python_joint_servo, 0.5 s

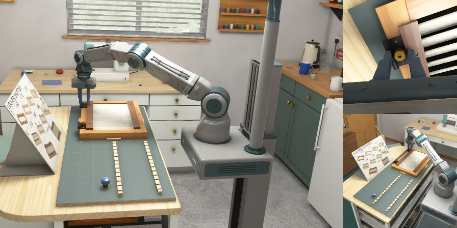R joints 24 61 -33 51 29 75 -125, 606 -413 71, 0 0 -100, -97 25 0, 28. Torso joints 547. Base. Camera 594 1550 708, -21 -92 -33, -98 20 6
arm.servo_j([0.420, 1.063, -0.574, 0.888, 0.512, 1.307, -2.190])
arm.gripper.move(0.028)
torso.move(0.547)
base.move(0.000, 0.000, 0.000)

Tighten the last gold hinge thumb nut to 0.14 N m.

arm.servo_j([0.381, 1.089, -0.689, 0.887, 0.618, 1.333, -1.672])
arm.gripper.move(0.015)
